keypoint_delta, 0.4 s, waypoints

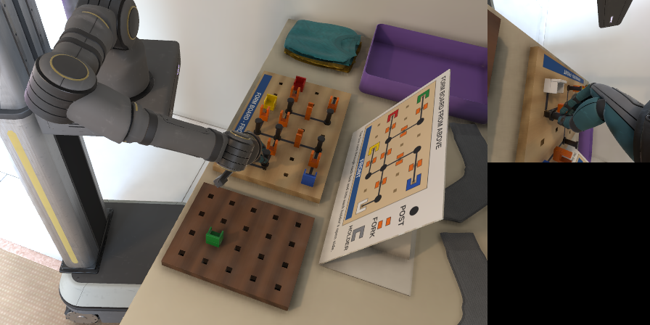R 88 748 665, 58 80 15, -26 0 97, 5, tips 13 30 104, 18 46 105, 4 50 105. Base. Camera 1573, 4 76 65, 100 -6 0

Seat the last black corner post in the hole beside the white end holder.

R500511501499500504502500494t499506498i499498499m500495498 B500500500
